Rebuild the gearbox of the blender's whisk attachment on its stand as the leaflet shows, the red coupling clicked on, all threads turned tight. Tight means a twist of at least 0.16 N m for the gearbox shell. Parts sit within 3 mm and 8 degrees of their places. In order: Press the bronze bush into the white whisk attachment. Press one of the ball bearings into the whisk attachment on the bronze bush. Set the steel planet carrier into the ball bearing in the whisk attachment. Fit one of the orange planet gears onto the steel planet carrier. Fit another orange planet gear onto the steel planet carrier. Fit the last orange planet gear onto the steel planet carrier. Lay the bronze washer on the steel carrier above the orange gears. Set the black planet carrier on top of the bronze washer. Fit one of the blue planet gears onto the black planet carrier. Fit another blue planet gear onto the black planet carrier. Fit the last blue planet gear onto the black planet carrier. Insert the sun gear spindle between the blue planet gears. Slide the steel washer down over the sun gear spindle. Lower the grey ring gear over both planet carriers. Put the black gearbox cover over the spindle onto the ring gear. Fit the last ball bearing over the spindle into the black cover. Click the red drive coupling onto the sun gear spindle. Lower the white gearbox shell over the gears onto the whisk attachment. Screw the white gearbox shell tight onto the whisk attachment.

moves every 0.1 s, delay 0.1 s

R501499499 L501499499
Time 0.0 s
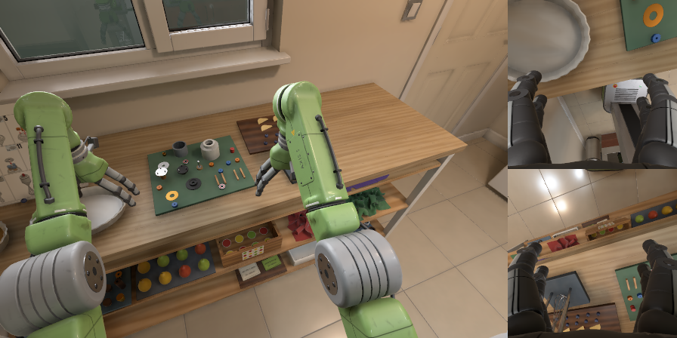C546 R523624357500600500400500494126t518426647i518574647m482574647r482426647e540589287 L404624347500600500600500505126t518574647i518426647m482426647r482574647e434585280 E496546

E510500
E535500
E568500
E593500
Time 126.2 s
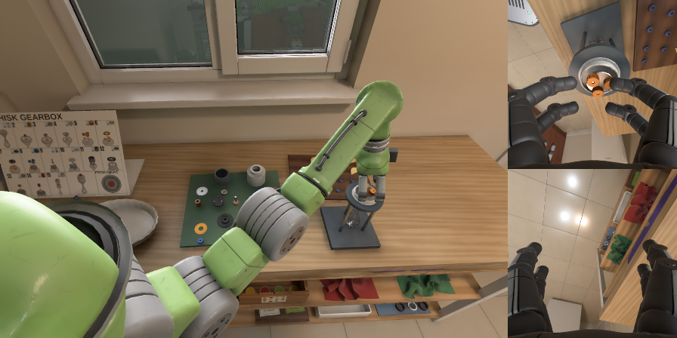C546 R646627276500600500463500593126t518426647i518574647m482574647r482426647e584591238 L574620351523597495525499597036t518527630i518474630m482475631r482525631e508588306 E528546

L457511505500483503500e476516491
L458514504500483503500e476514490
L457515504500483503500
L456516504499483504500
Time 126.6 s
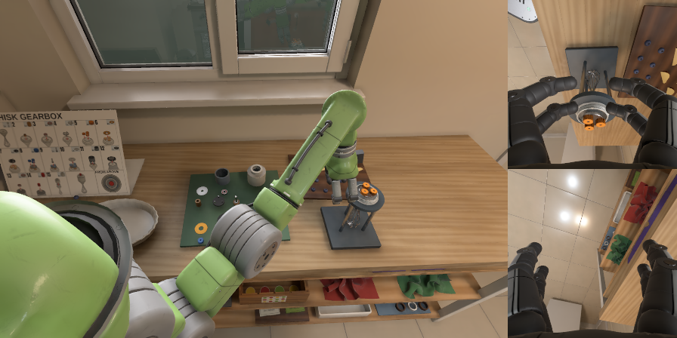C546 R647626276500600500463500593126t518426647i518574647m482574647r482426647e585590238 L556625353520598501499499600036t518526631i518474630m482474631r482526631e497594301 E528546

L456517503499483504500
L456518503499483503500
L456518503499483503500
L456517503499484504500
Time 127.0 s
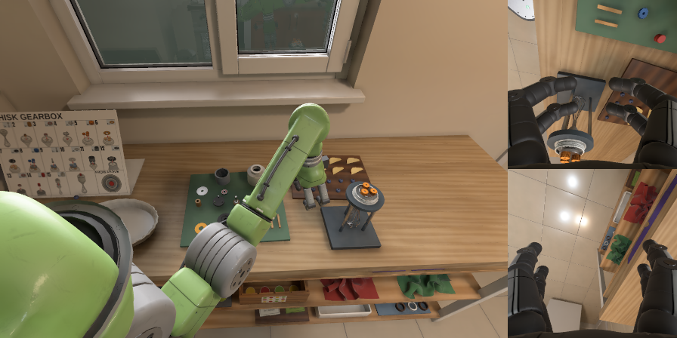C546 R647626276500600500463500593126t518426647i518574647m482574647r482426647e585590238 L535634355515599505470500595036t518526631i518474630m482474631r482526631e484601294 E528546

L454518502498484504500
L454518501498483503500
L454518500499483503500
L454517499499483503500
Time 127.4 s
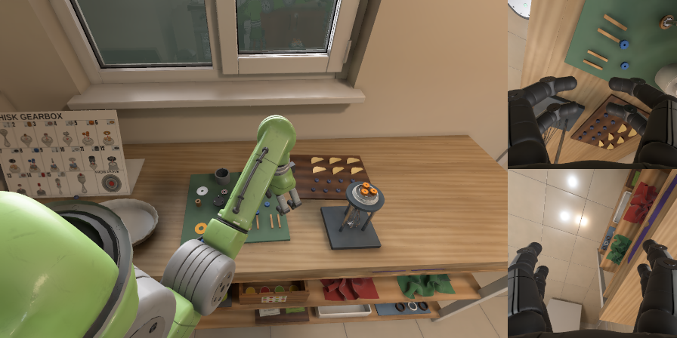C546 R647626276500600500463500593126t518426647i518574647m482574647r482426647e585590238 L515642356509599506447500585036t518526631i518474630m482474631r482526631e476605288 E528546

L453518499498483503500
L454518499498483503500
L454518498498483502500
L453518497498484502500
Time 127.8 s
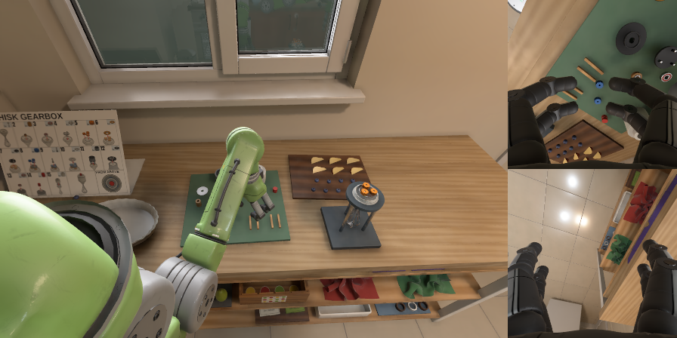C546 R647626276500600500463500593126t518426647i518574647m482574647r482426647e585590238 L495650356505600504427501568036t518526631i518474630m482474631r482526631e469609283 E528546

L454518495498484502500
L454517494497483503500
L454517494497483502500
L456518494498484502500
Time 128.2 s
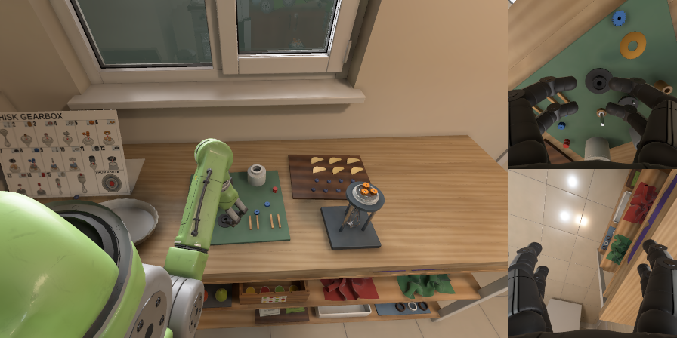C546 R647626276500600500463500593126t518426647i518574647m482574647r482426647e585590238 L475658354502600501412501547036t518526631i518474630m482474631r482526631e465612279 E528546

L460519494499490502500
L467518494
L477517495
L489513497
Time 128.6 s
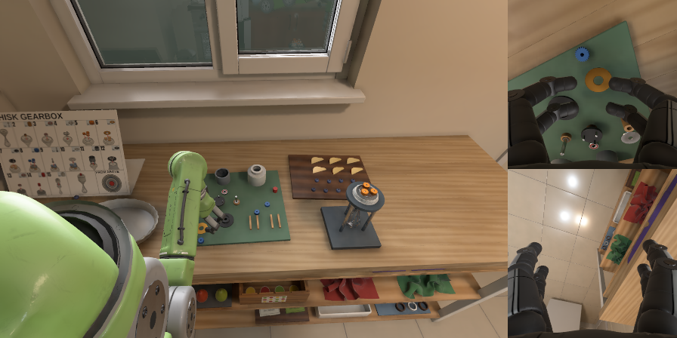C546 R647626276500600500463500593126t518426647i518574647m482574647r482426647e585590238 L461665352501600500408501539036t518526631i518474630m482474631r482526631e463615276 E528546

L496507499
hold
L499500499500499500500
hold
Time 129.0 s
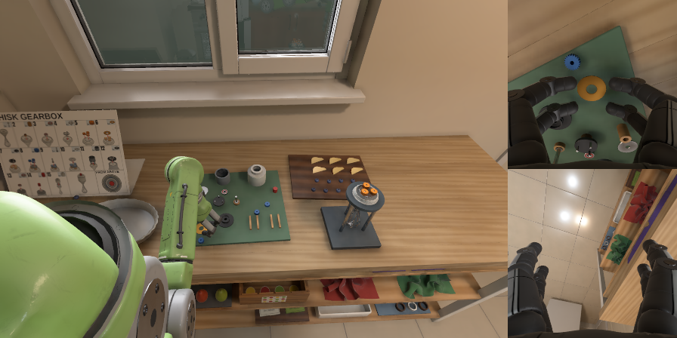C546 R647626276500600500463500593126t518426647i518574647m482574647r482426647e585590238 L459668352500600500408500539036t518526631i518474630m482474631r482526631e462617276 E528546

L500499499500500500500
L500500499
L500503499
L500505499
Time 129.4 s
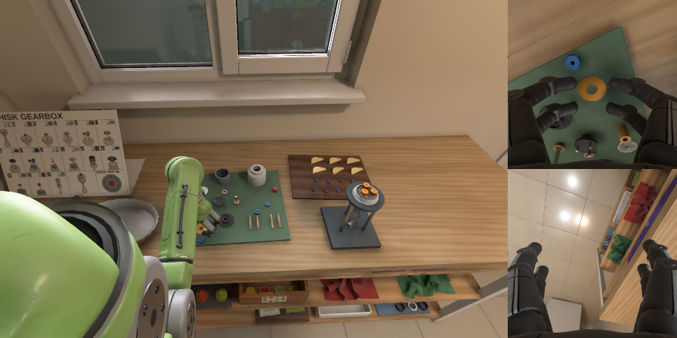C546 R647626276500600500463500593126t518426647i518574647m482574647r482426647e585590238 L459668352500600500408500539036t518526631i518474630m482474631r482526631e463617276 E528546

L500505499
L500505499
hold
L500502500
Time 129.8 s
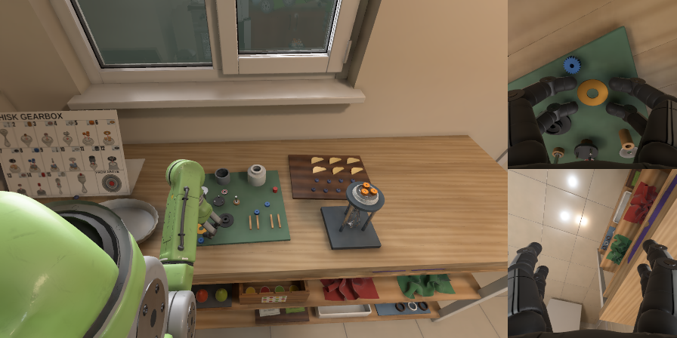C546 R647626276500600500463500593126t518426647i518574647m482574647r482426647e585590238 L460670352500600500408500539036t518526631i518474630m482474631r482526631e463618275 E528546

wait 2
Lt500497500i500503500m500503500r500497500
Lt500495500i500505500m500505500r500495500
hold
Lt500497500i500505500m500505500r500495500
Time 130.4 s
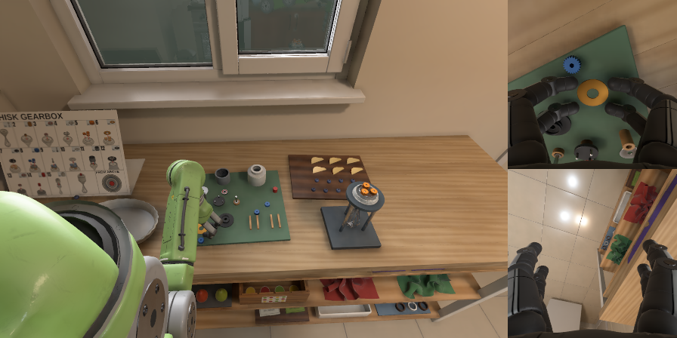C546 R647626276500600500463500593126t518426647i518574647m482574647r482426647e585590239 L460671352500600500408500539029t518523631i518477630m482477630r482523630e463618275 E528546

Lt500498500i500505500m500505500r500495500
Lt500498500i500505500m500505500r500495500
Lt500501500i500501500m500501500r500499500
L499501499t500499499i500504498m500504498r500496498
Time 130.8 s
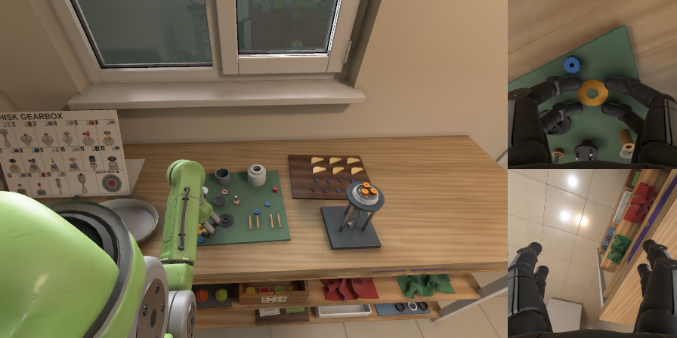C546 R647626276500600500463500593126t518426647i518574647m482574647r482426647e585590239 L460671352500600500408500539024t518521631i518481631m482481631r482520631e463618276 E528546

Lt500497498i500506497m500506497r500493497
hold
hold
L503492499500501500500
L510483499500502500500e501496502
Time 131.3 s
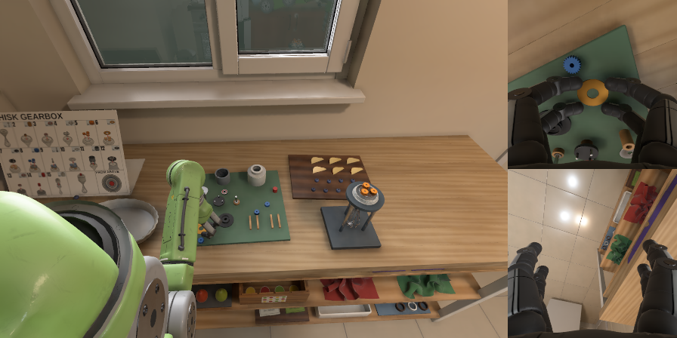C546 R647626276500600500463500593126t518426647i518574647m482574647r482426647e585590239 L460671352500600500408500539024t519521630i518481631m482481631r482520631e462618275 E528546

L523479500500505500500t500498499i500505498m500505498r500494498e503496504
L536478500500508500500e505496507
L544478500500510500500i500506497m500505497r500494497e507495509
L546477500500511499500i500505498e509495512
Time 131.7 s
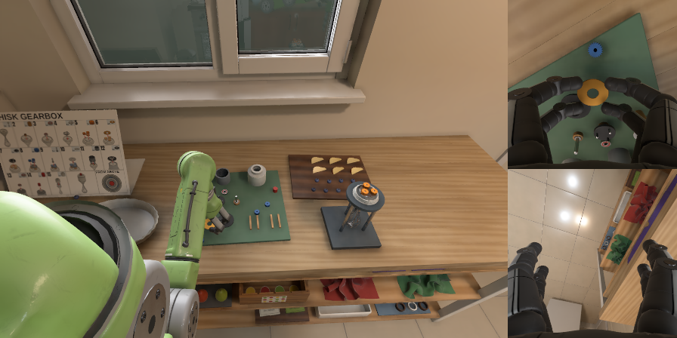C546 R647626276500600500463500593126t518426647i518574647m482574647r482426647e585590238 L470662352500600500411500545024t519521630i518481631m482481631r482520631e464616276 E528546

L546476500499512499500i500506497e510491514
L547476501499511499500t500497498e513491517
L547476501500511499500r500493497e514487516
L546477500500511499500t500499499i500504499m500503499r500495498
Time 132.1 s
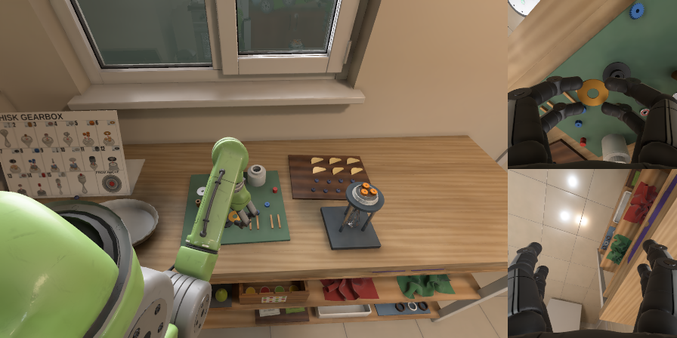C546 R647627276500600500463500593126t518426647i518574647m482574647r482426647e585591238 L493652352500600500421500561024t519521630i518481630m482482630r482520631e470612284 E528546

L546476500500511499500
L546476500500511500500t500498499i500505498m500504498r500494497e521486519
L546476500500511499500t500498499i500504498m500502499r500496498
L546477500500511499500
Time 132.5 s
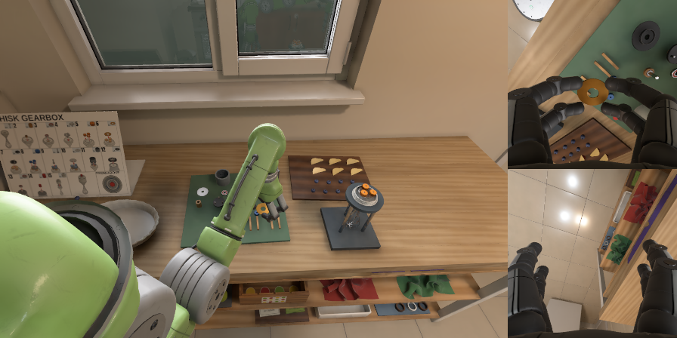C546 R647627276500600500463500593126t518426647i518574647m482574647r482426647e585591238 L511643352499600500431500572025t519522630i518481631m482482630r482519630e477607289 E528546

L545476501500511499500i500505497m500503499r500495498
L545476500500511499500t500497499i500506497
L546475500500511499500m500504498r500494497
L546476500501511499500i500507497
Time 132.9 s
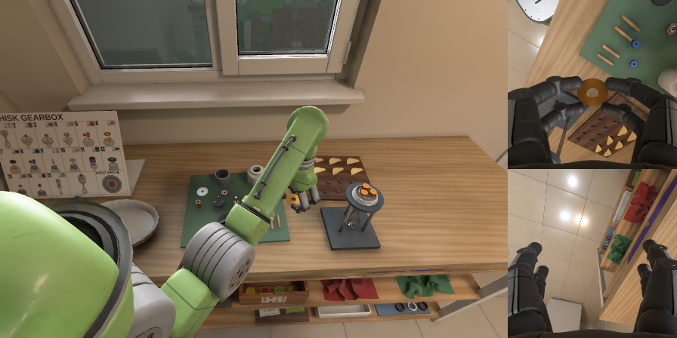C546 R647627276500600500463500593126t518426647i518574647m482574647r482426647e585591238 L532633352499600500444500583025t519521630i518481631m482482630r482519630e488597296 E528546

L547477500501511499500t500497498
L547479500500511499500
L548482501500511499500
L547486501501510499500
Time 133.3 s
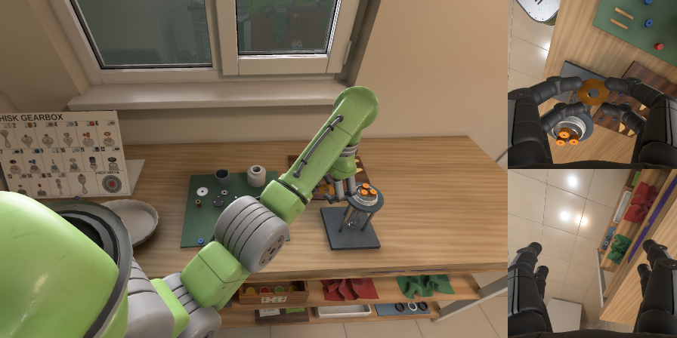C546 R647627276500600500463500593126t518426647i518574647m482574647r482426647e585591238 L553623352499600499459500591025t519521630i518481631m482482630r482519630e502587302 E528546

L543492501501507498500
L537499501
L526503501
L515505500501500499500
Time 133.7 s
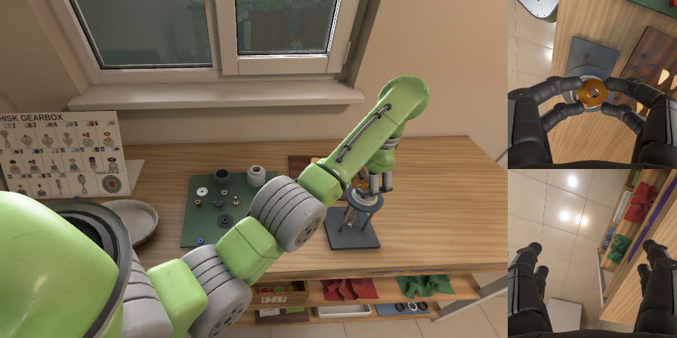C546 R646627276500600500463500593126t518426647i518574647m482574647r482426647e584591238 L573619353499600499469500595024t519521630i518481631m482482630r482519630e516581307 E528546

L506504500
hold
hold
hold
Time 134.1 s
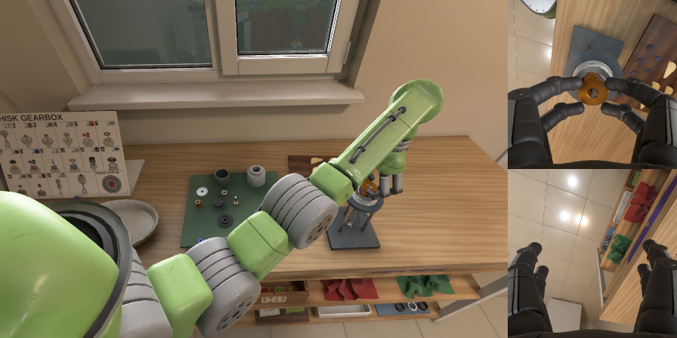C546 R646627276500600500463500593126t518426647i518574647m482574647r482426647e584591238 L578621353500600500470500595024t519521630i518481631m482482630r482519630e519581307 E528546

L498502500
L499505500
L498506500
L498505499
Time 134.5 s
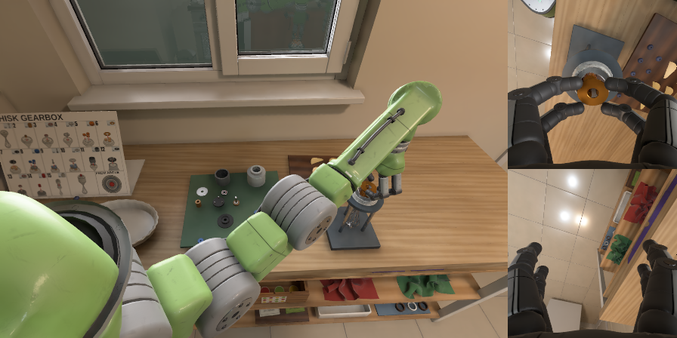C546 R646627276500600500463500593126t518426647i518574647m482574647r482426647e584591238 L578623353500600500469500595024t519521630i518481631m482482630r482519630e519583308 E528546

L498504499
L498502499
hold
hold
